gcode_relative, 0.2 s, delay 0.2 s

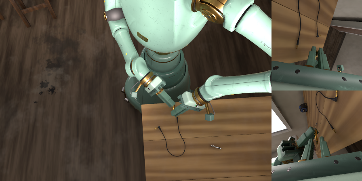R 266 257 85, 3 94 -34, -2 -34 -94, 18. L 285 296 81, 57 -35 -74, 55 -50 67, 8. Camera 637 472 1091, -29 -33 -90, -67 74 -6

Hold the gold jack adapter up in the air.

T1 G91 G1 X-0.1 Y0.5 Z-0.2
T2 G91 G1 X0.0 Y0.0 Z0.0 A0.0 B0.0 C0.0 S0.0
